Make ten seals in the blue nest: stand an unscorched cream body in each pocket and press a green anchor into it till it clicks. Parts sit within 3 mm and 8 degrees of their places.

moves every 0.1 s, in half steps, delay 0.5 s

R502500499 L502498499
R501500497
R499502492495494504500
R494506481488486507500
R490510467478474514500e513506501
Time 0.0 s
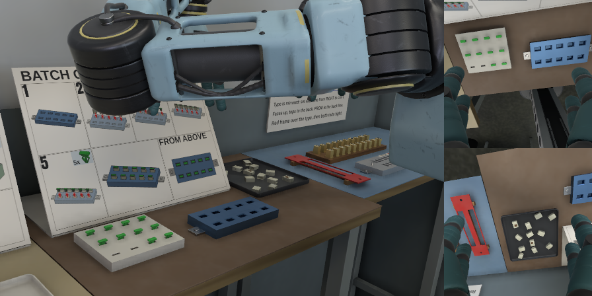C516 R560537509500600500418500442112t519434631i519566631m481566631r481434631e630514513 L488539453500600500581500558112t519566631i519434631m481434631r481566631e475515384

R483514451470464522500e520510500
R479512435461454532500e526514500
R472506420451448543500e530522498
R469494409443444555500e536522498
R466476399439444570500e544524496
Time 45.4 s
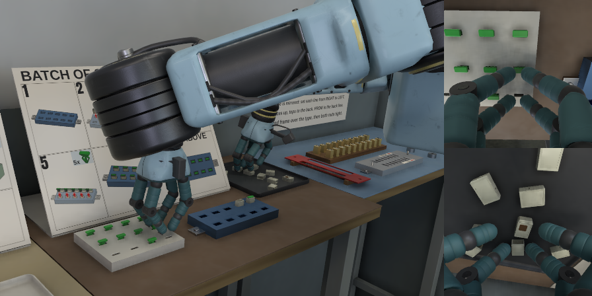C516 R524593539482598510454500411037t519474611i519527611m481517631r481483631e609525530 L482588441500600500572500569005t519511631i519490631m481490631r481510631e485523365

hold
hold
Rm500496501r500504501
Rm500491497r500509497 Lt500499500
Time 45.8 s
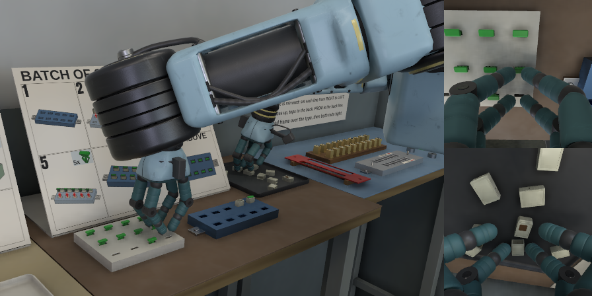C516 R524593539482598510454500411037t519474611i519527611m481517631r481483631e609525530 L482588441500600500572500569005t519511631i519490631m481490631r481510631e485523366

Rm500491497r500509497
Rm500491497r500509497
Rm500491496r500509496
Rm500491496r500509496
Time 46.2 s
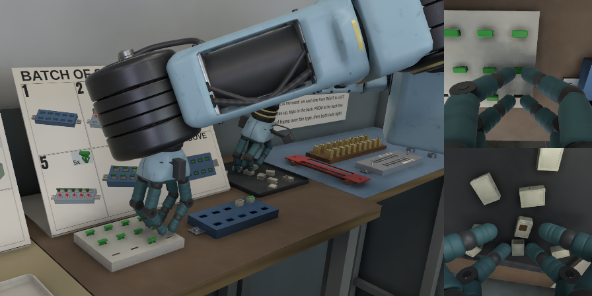C516 R524593539482598510454500411037t519474611i519527611m481516631r481483631e609525530 L482588441500600500572500569005t519511631i519490631m481490631r481510631e485523366

Rm500491496r500509496
hold
hold
R511486480m500495498r500505498
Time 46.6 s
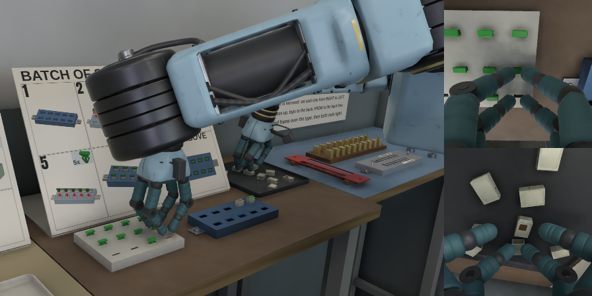C516 R524592539482598510454500411037t519474611i519527611m481509629r481490629e609525530 L482588441500600500572500569005t519510631i519489631m481490631r481510631e485523366

R520470461502494499500
R523460442512468502500
R522460430522436501500
R515466424533414501500 Lt500500499
R509472424540406498500r500504498
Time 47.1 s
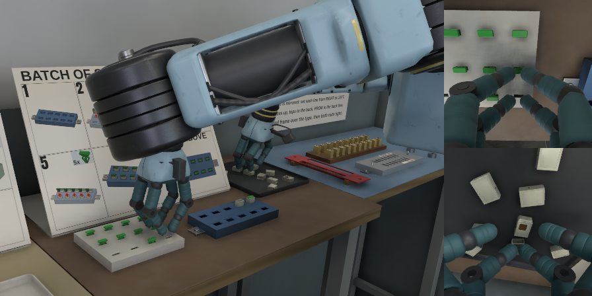C516 R524592539482598510454500411037t519474611i519527611m481508628r481492629e609525530 L482588441500600500572500569005t519510631i519489631m481490631r481510631e485523366

R501476426544406496500 Lt500501500
R495478428545408494500 Lt500500501
R489480429548408490500
R484482428550410489500
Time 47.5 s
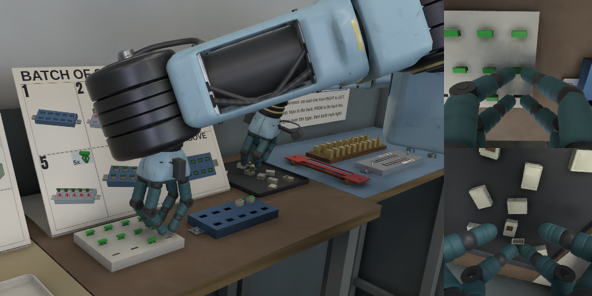C516 R527586530479597514474508404037t519474611i519527611m481508629r481492629e615521531 L482588441500600500572500569005t519510631i519489631m481490631r481510631e485523366

R482482427553412486500
R478482424555416485500
R476484423556418483500
R476486423557420482500
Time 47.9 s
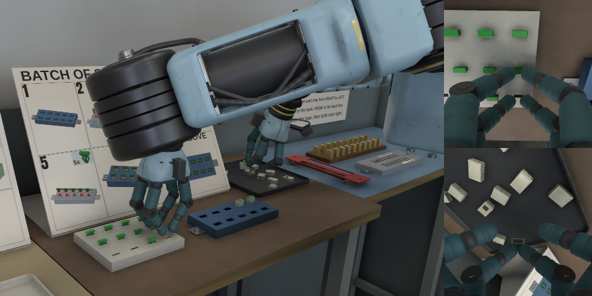C516 R527583520471593523522530407037t519474611i519527611m481508628r481492629e615521531 L482588441500600500572500569005t519511631i519489631m481490631r481510631e485523366

R473486422560422478500
R475490422562424478500
R472492420565428474500
R474494420566432472500
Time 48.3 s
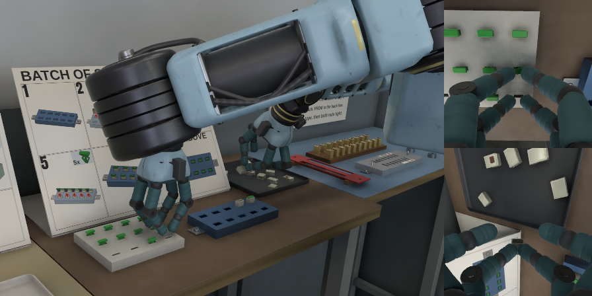C516 R524580508463587533566550443037t519474611i519527611m481508628r481492629e608524530 L482588441500600500572500569005t519511632i519489631m481490631r481510631e485523366

R473498418568434471500
R474502420568438471500
R478508423567446473500
R482514432562456478500
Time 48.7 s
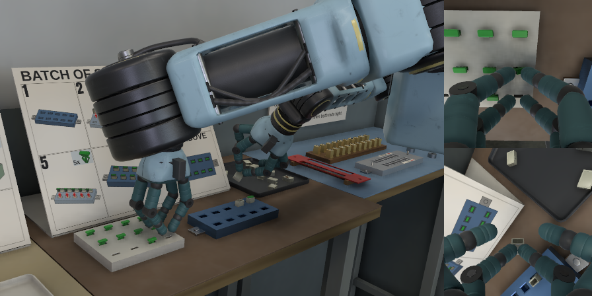C516 R519577495455578543586551498037t519474611i519527611m481508628r481492629e596529527 L482588441500600500572500569005t519511632i519489631m481490631r481510631e485523366

R489518448545472489500
R495518467528486499500
R502512484512496503500
hold
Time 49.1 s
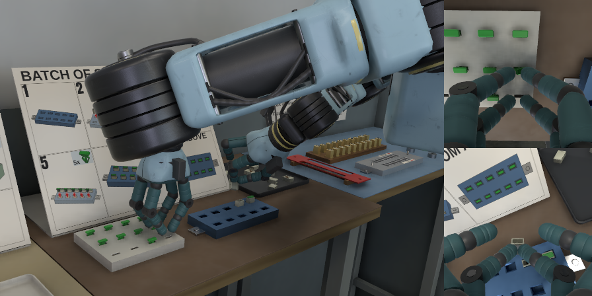C516 R514577482448567553583526549037t519474611i519527611m481508628r481492629e579531519 L482588441500600500572500569005t519511632i519489631m481490631r481510631e485523366

hold
R502500499
hold
hold
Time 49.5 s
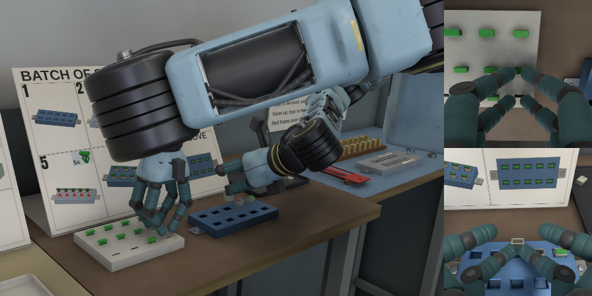C516 R511580472442553561573500569037t519474611i519527611m481508628r481492629e566533508 L482588441500600500572500569005t519511632i519489631m481490631r481510631e485523366

hold
hold
R503500501
hold
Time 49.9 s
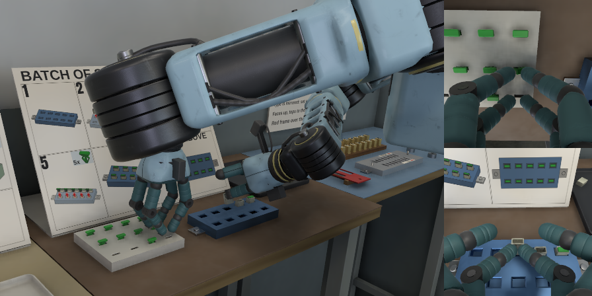C516 R511580472441552562573500569037t519474611i519527611m481508628r481491629e566534508 L482588441500600500572500569005t519511632i519489631m481490631r481510631e485523366

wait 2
R503504501499500498500
R503510501496500495500
R499514503
R498514505
R499512503503498503500
R502508499510498509500
R507508495519500518500
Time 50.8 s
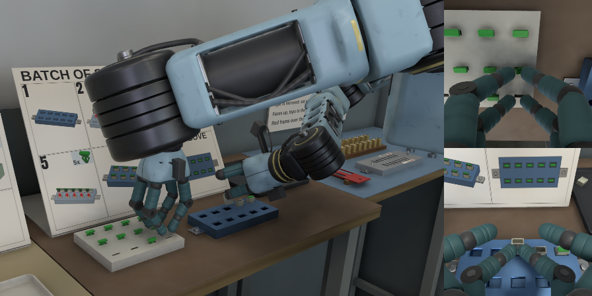C516 R511581472442553562573500569037t519474611i519527611m481508628r481491629e566534508 L482588441500600500572500569005t519511632i519489631m481490631r481510631e485523366

R510508489526500526500
R512508486530500530500e528560460
R512510488530500530500e548572460
R512510493525500524500e549564468
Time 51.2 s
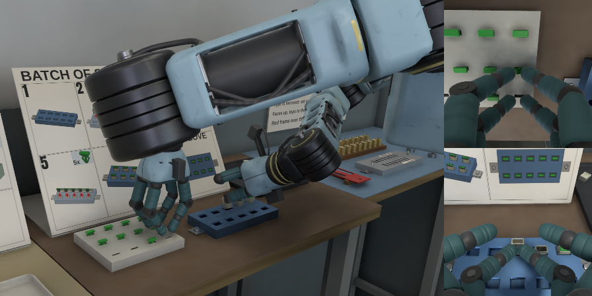C516 R511583472442554561573500569037t519474611i519527611m481508628r481491629e567534509 L482588441500600500572500569005t519511632i519489631m481490631r481510631e485523366

R511510495519500518500m500496498e531538476
R506506498511498510500e516518487
R504504498
hold
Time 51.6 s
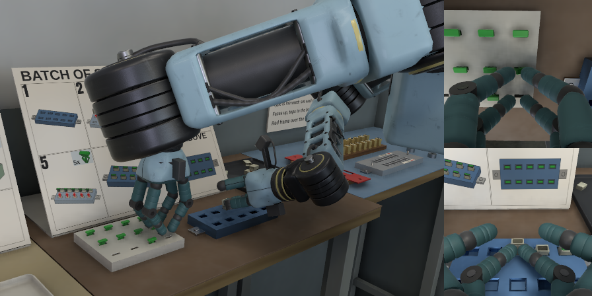C516 R512584471436538567572500569037t519474611i519527611m481508629r481492629e566538504 L482588441500600500572500569005t519511632i519489631m481490631r481510631e485523366

hold
hold
R502498499m500502500r500498500
hold
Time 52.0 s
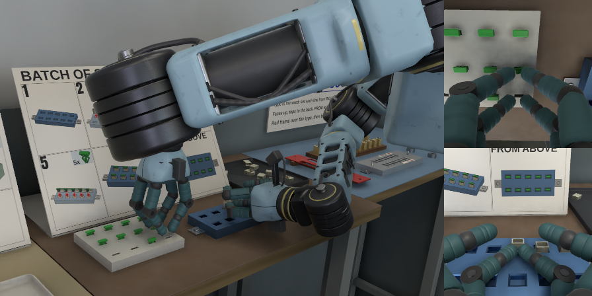C516 R513585470433522571572500569037t519474611i519527611m481508629r481492629e573547499 L482588441500600500572500569005t519511632i519489631m481490631r481510631e485523366

hold
Rm500502500r500498500
Rm500504501r500496501
Rm500505502r500495502
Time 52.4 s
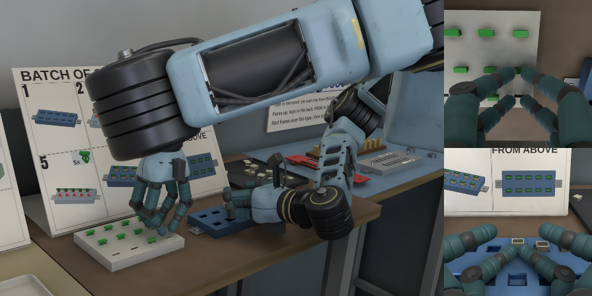C516 R513586470432521571572500569037t519474611i519527611m481508629r481492629e573547499 L482588441500600500572500569005t519510632i519489631m481490631r481510631e485523366

hold
Rm500504501r500496501
Rm500503501r500497501
hold
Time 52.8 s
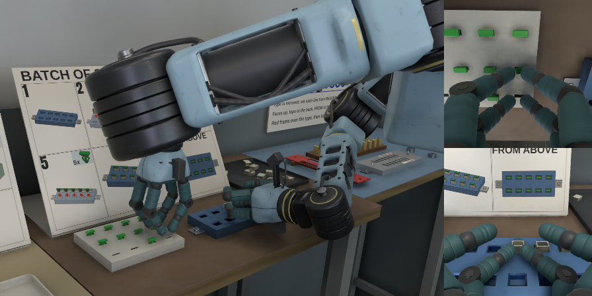C516 R513586470432521571572500569037t519474611i519527611m481511629r481489629e573547499 L482588441500600500572500569005t519510632i519489631m481490631r481510631e485523366

hold
R506482513494502496500 Lt500494500i500506500m500505500r500495500
R511464530481506497500
R518456557454516509500 Lt500499499i500506500m500505500r500495500
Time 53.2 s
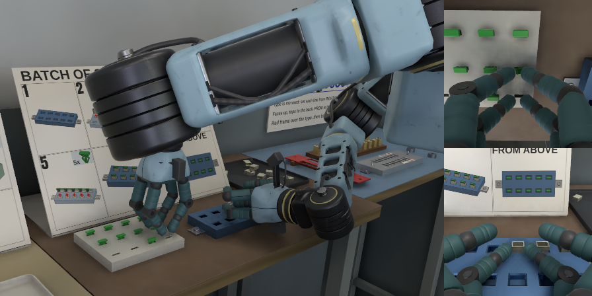C516 R513586470432521571572500569037t519474611i519527611m481515630r481485630e573547499 L482588441500600500572500569005t519510632i519489631m481490631r481510631e485523366

R525460578429528526500 L499500498500500500500t500496498i500503498m500502499r500497499
R531470593414540537500 Lt500493496i500508495m500507496r500493496
R536478598409550541500 L502500499i500507496
R538486599410556543500
R537492597412562542500
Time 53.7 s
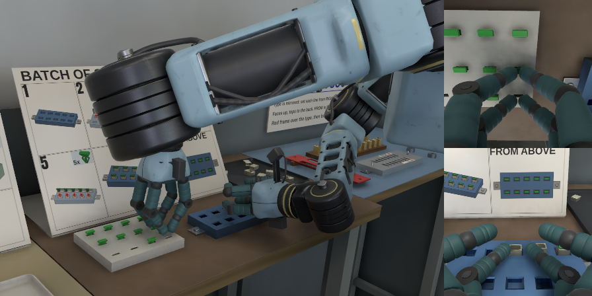C516 R514583472433525570573501568037t519474611i519527611m481515631r481483631e574545502 L482588441500600500572500569000t519508632i519492632m481493631r481507631e485522366

R537496595416570543500 L502496499t500497499
R536500593419574539500 L502490499
R535502592422580536500 L502482499
R532504591425584534500 L501476497t500496499i500506497m500507497r500493497
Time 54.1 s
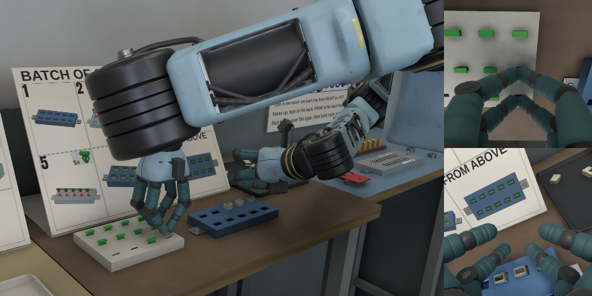C516 R519578488442549565581546536037t519474611i519527611m481516631r481483631e593540518 L482588441500600500572500569000t519505630i519496630m481494630r481506630e485522365

R531504587428590531500 L501476497t500495498i500508496m500508496r500492496
R527506584432594529500 L503478501t500494497i500510495m500510495r500490495
R522506582435598526500 L516472511t500492497i500511495m500511495r500489495
R520508581440602523500 L533464527i500512495
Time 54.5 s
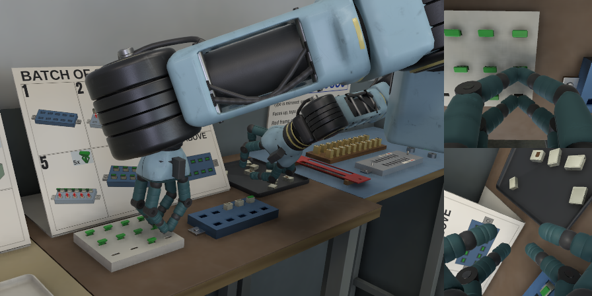C516 R525578503452566558571568483037t519474611i519527611m481516631r481483631e606535524 L482588441500600500572500569000t519504630i519495630m481494630r481506630e485522365

R512508580445606519500 L565462555m500511495r500489495
R507508577448608516500 L592464578t500492496i500513494
R500510576454610513500 L612472593r500488495
R494512577459612511500 L619480599
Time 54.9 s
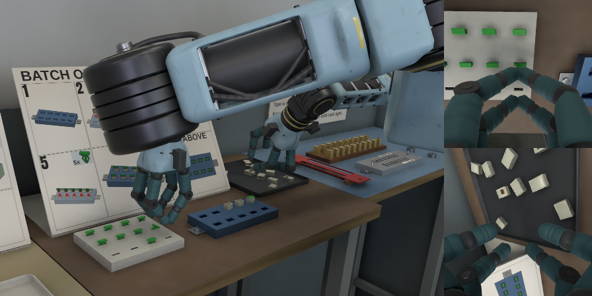C516 R530580518465581547534558426037t519474611i519527611m481516631r481483631e617528527 L482584441500600500572500569000t519505631i519494630m481494630r481506630e484521365

R482518575465614511500 L621490600e545518616
R474522570472612512500 L618498597e554516612
R470522556483594512500 L599508579
R472520540491572510500 L572514556
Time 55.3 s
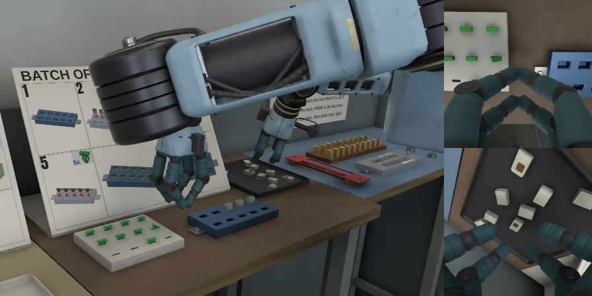C516 R533582531480592534474529408037t519474611i519527611m481516631r481483631e619526528 L491578449500600500572500569000t519505631i519494631m481494630r481506630e485520373

R481512521499542507500 L541512530
hold
hold
hold
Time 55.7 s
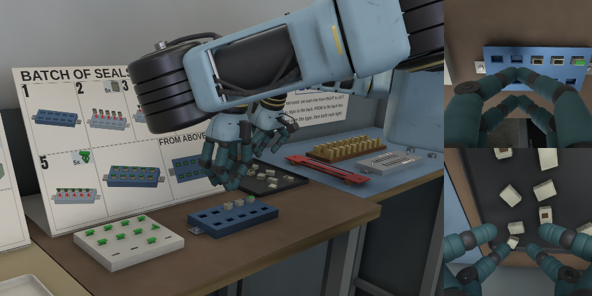C516 R530585545492597521420506440037t519474611i519527611m481516631r481483631e611531526 L511576467500600499572501569000t519505631i519494631m481494630r481505631e491522393

hold
R501508497
R502516495503500501500
R501520493
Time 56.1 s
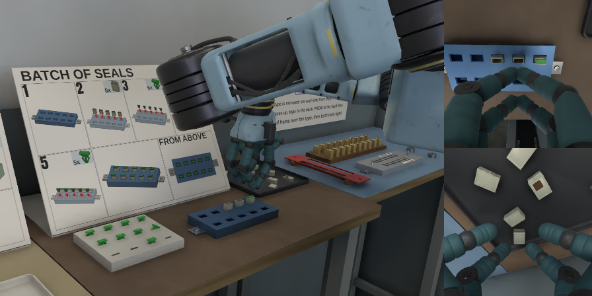C516 R527588550494598519405500469037t519474611i519527611m481516631r481483631e605534524 L520578474500600499572501569000t519505631i519494631m481494630r481505631e497523401

R500520496
R501516497
R501512497
hold
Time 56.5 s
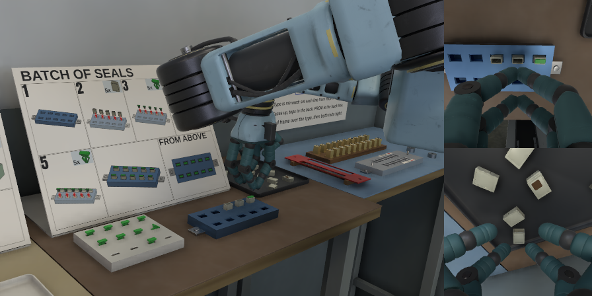C516 R527588550494598520405500469037t519474611i519527611m481516631r481483631e605535524 L520578474500600500572500569000t519505631i519494631m481494630r481505631e497523401

hold
hold
hold
hold
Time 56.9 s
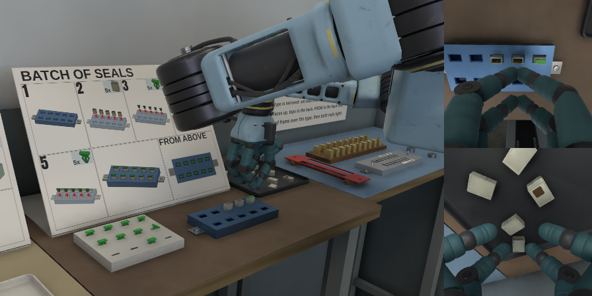C516 R527592550494598520405500469037t519474611i519527611m481516631r481483631e605536523 L520578474500600500572500569000t519505631i519494631m481494630r481505631e497523401

hold
R500496496
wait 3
Rm500496501r500504501
Rm500491497r500509497
Rm500491497r500509497
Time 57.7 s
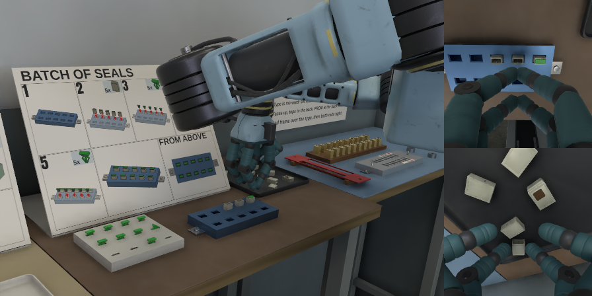C516 R527593550494598520405500469037t519474611i519527611m481516631r481483631e605536523 L520578474500600500572500569000t519505631i519494631m481494630r481505631e497523401

Rm500491496r500509496
Rm500491496r500509496
Rm500491496r500509496
hold
hold
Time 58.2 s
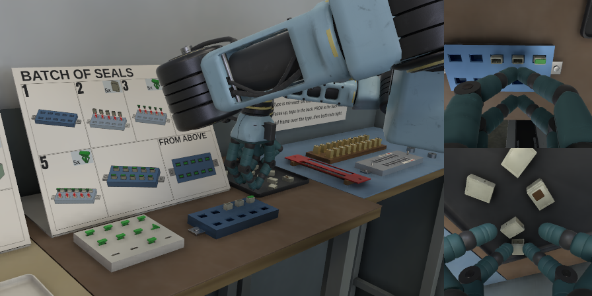C516 R527592549494598521405500469037t519474611i519527611m481510629r481490630e605536523 L520578474500600500572500569000t519505631i519494631m481494630r481505631e497523401

hold
R499500498m500495498r500505498 L497494493t500493497i500512494m500510495r500490495
R499502498 L492490486t500498499i500505497m500505498r500496498
L483488475t500504500i500498499m500498500r500503500
R502498495 L474490465t500505500i500496500m500496500r500505500
R510488478 L464492457m500496500r500504500
R519474457500494500500m500496498r500503498 L459494450
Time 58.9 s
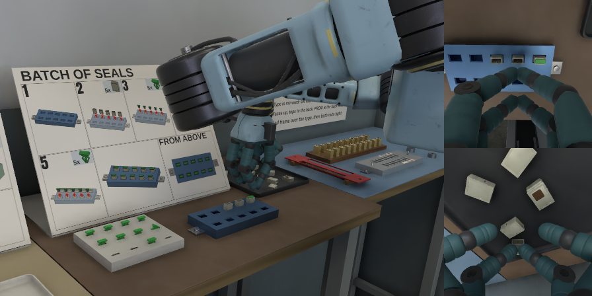C516 R527592549494598521405500469037t519474611i519527611m481508629r481492629e605536523 L520578474500600500572500569000t519505631i519494631m481494630r481505631e497523401

R526464434506468498500 L458496444
R527462421512438493500 L458498442
R522468414519412489500 L458500442
R516476415523402488500 L457502445
